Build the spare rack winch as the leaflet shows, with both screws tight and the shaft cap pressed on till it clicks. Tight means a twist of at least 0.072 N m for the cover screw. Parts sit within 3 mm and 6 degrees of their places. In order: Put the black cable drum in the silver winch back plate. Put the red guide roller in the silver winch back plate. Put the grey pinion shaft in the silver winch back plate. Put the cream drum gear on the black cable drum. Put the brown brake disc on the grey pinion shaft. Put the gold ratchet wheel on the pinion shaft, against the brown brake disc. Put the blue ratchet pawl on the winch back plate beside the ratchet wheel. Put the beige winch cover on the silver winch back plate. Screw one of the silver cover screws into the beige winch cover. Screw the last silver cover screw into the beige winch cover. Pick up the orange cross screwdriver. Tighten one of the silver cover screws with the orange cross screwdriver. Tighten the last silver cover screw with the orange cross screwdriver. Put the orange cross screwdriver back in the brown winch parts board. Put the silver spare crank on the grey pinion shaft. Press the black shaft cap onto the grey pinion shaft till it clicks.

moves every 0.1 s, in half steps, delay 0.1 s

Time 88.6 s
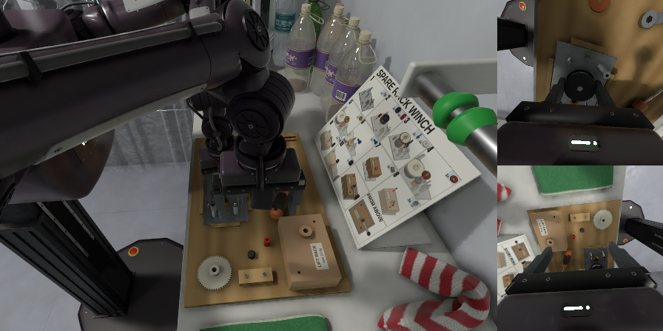C547 R504604318500600500400500492110e456520262 L484650372500600499596500527056e470547437

L498510502
L498508502
L498508502
L498508502
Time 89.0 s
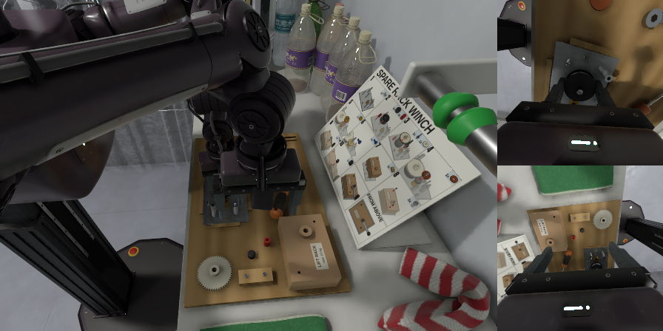C547 R504604318500600500400500492110e456520262 L484652372500600499596500527056e470549437

L498508500
hold
L498500502
hold
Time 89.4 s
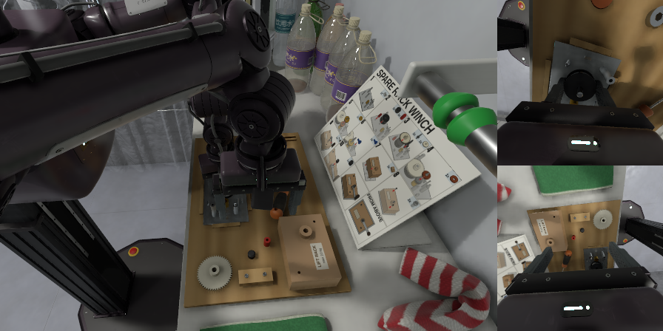C547 R504604318500600500400500492110e456520262 L484654372500600499596500527056e471550436

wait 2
L498500500502500500514
L498500500502500500508
L498498502
hold
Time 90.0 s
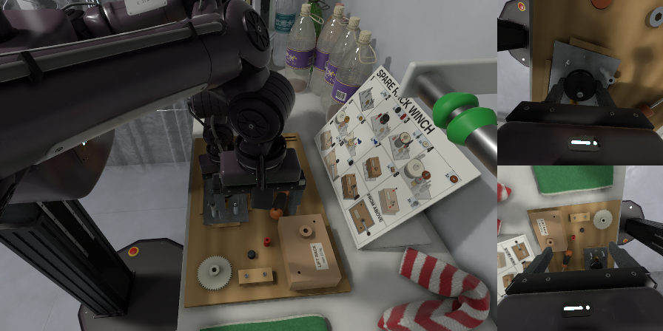C547 R504604318500600500400500492110e456520262 L484654372500600500596500527056e471550435

hold
hold
R498498502500496500460 L498496502
R499498504500492500460 L498488502
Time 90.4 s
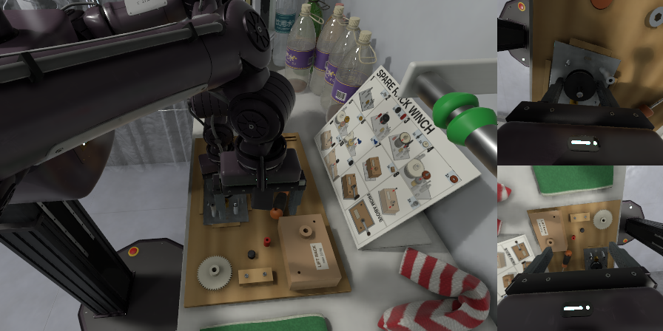C547 R504604318500600500400500492110e456520262 L484654372500600500596500527064e471550436

R502508511500480500460 L498470502
R506528520498460500500 L498446502
R512548527498438500460 L499426504e483456511
R516566532500422500460 L499416506e479450512
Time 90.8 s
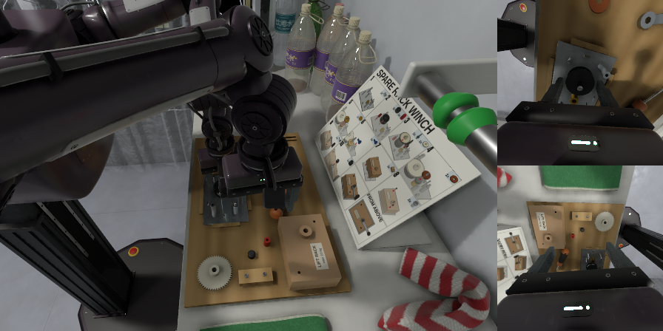C547 R505606320500600500403500475092e458521264 L484647372500600500596500527064e470546437

R517574534500416498460e544526534 L498416518e472452525
R517578534500418498463e551546530 L497422542e457442536
R514578532502428500500e550552525 L499436569e447450556
R509576523500446500500e540548523 L499458596e442478577
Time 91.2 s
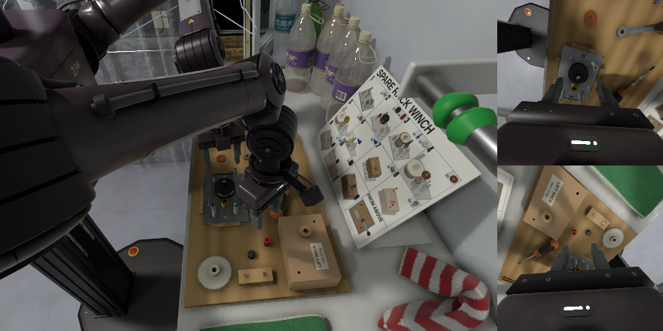C547 R510623328500600499436499423035e467526272 L484629376500600500596499527064e462534443

R507566516500464498500e532548513 L498478614e438498587
R502554511500482498500e525544506 L498490620e435510584
R499538504500494498500 L498496620e434518578
R498522500 L498500620e434524567
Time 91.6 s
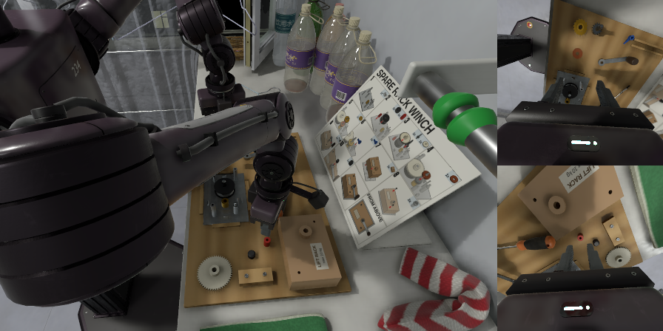C547 R512638331500600499462499408027e474537275 L484623400500600500596500527064e448532462

R498508498 L499500616e434526559
L498498612e438528550
L499498598e451524536
L500500574
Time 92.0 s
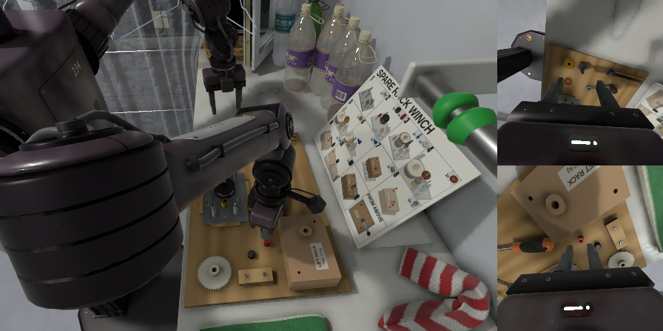C547 R512641331500600500462500407027e475538275 L484623426500600499596500527064e431538476

R498500498 L502498548
L499498522
L498498508
hold
